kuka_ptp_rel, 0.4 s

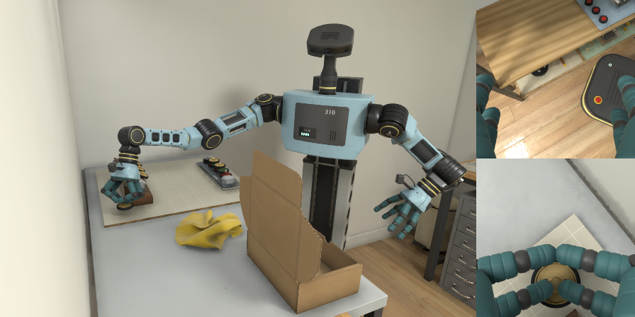R joints 63 32 -14 40 40 -81 59, 673 -447 901, 41 11 -90, 27 -96 1, 0, tips 19 -6 108, 19 7 108, -19 10 109, -19 -10 110. L joints -38 37 41 136 88 -87 32, 315 288 882, 28 -58 -76, -92 -40 -4, 112, tips 19 66 131, 19 -66 131, -19 -66 131, -19 66 131. Torso joints 652. Base. Camera 1338 325 1374, -84 -45 -31, -48 88 2

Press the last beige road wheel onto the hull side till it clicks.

R: PTP_REL {A1 -0.67, A2 0.26, A3 0.17, A4 1.39, A5 0.13, A6 -0.57, A7 0.52}
